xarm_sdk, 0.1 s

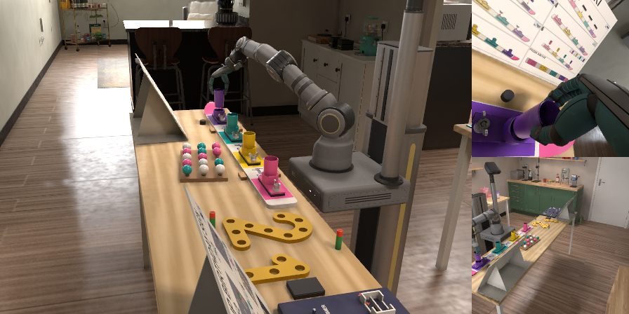R 322 -529 131, 0 0 -100, 86 -51 0, 35, tips 13 15 104, 18 62 105, 3 63 105. Base. Camera 781 1327 589, -26 -89 -36, -96 27 2
arm.set_servo_cartesian([322.2, -528.7, 130.6, -179.8, -0.1, 59.4])
arm.set_gripper_position(370)
arm.move_thumb(12.6, 14.8, 104.3)
arm.move_index(18.2, 62.2, 105.1)
arm.move_middle(3.0, 62.7, 105.0)
base.move(0.0, 0.0, 0.0)

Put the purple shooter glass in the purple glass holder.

arm.set_servo_cartesian([319.7, -534.2, 122.8, -179.9, -0.2, 58.6])
arm.set_gripper_position(217)
arm.move_thumb(13.6, 23.3, 103.3)
arm.move_index(17.2, 56.7, 104.1)
arm.move_middle(3.1, 58.7, 104.0)
